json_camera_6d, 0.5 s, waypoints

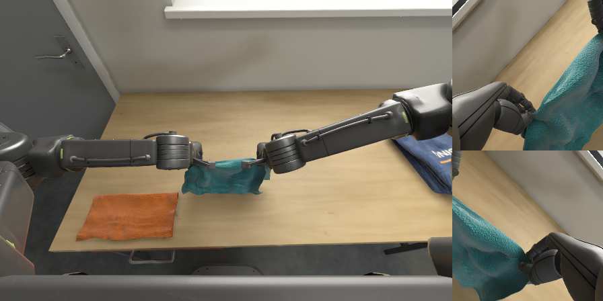R 108 45 589, 0 64 77, -1 -77 64, 0, tips 18 40 101, 17 52 106, 4 45 105, -10 40 102, -23 42 91. L -91 43 591, 0 64 77, -9 77 -63, 0, tips 12 -43 100, 20 -49 106, 3 -47 106, -11 -41 102, -24 -42 92. Base. Head 0 54. Camera 1449, 0 -58 -82
{"right": {"position": [0.108, 0.045, 0.589], "rotation": [-1.000, 0.014, -0.006, -0.015, -0.770, 0.638], "gripper": 0.000, "thumb": [0.018, 0.040, 0.101], "index": [0.017, 0.052, 0.106], "middle": [0.004, 0.045, 0.105], "ring": [-0.010, 0.040, 0.102], "little": [-0.023, 0.042, 0.091]}, "left": {"position": [-0.091, 0.043, 0.591], "rotation": [0.996, 0.069, -0.052, -0.086, 0.769, -0.634], "gripper": 0.000, "thumb": [0.012, -0.043, 0.100], "index": [0.020, -0.049, 0.106], "middle": [0.003, -0.047, 0.106], "ring": [-0.011, -0.041, 0.102], "little": [-0.024, -0.042, 0.092]}, "base": [0.000, 0.000, 0.000], "head": [0.001, 0.950]}

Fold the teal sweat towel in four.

{"right": {"position": [0.102, 0.019, 0.566], "rotation": [-0.999, 0.043, -0.028, -0.051, -0.759, 0.650], "gripper": 0.000, "thumb": [0.018, 0.065, 0.085], "index": [0.016, 0.028, 0.096], "middle": [0.004, 0.035, 0.100], "ring": [-0.010, 0.040, 0.102], "little": [-0.023, 0.042, 0.092]}, "left": {"position": [-0.097, 0.020, 0.566], "rotation": [0.999, 0.037, -0.032, -0.049, 0.756, -0.653], "gripper": 0.000, "thumb": [0.017, -0.065, 0.086], "index": [0.016, -0.028, 0.096], "middle": [0.004, -0.036, 0.100], "ring": [-0.011, -0.041, 0.102], "little": [-0.023, -0.042, 0.092]}, "base": [0.000, 0.000, 0.000], "head": [0.001, 0.950]}
